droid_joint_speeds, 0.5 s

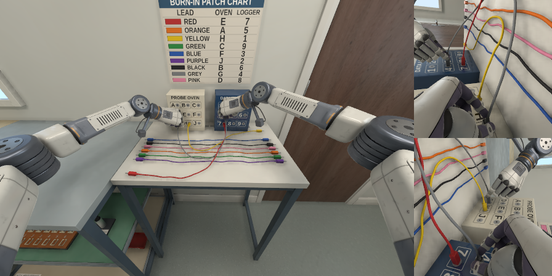R joints 101 30 -94 67 117 -42 -82, 753 -89 104, 70 6 -71, -9 100 0, 2, tips 16 34 125, 16 59 126, 6 44 74, -10 41 66, -21 39 59. L joints 93 36 -90 66 120 -43 -95, 758 147 53, 70 -8 -70, 12 99 0, 1, tips 17 -35 124, 16 -58 125, 6 -43 70, -10 -41 62, -22 -40 56. Torso joints 519. Base. Head 0 34. Camera 138 0 399, 83 0 -56, 0 -100 0

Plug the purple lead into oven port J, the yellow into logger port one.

[0.03, 0.03, -0.01, 0.06, -0.02, 0.00, 0.04, 0.93, -0.001, -0.002, -0.001, -0.001, 0.002, -0.001, 0.000, 0.000, 0.000, 0.000, 0.000, 0.000, 0.000, 0.000, 0.000, 0.02, 0.02, -0.01, 0.04, -0.01, 0.01, 0.03, 0.92, 0.000, 0.002, 0.000, 0.000, -0.002, -0.001, 0.000, -0.002, 0.004, 0.000, 0.002, 0.004, -0.002, 0.000, 0.007, 0.000, 0.000, 0.000, 0.000, 0.00, 0.00]
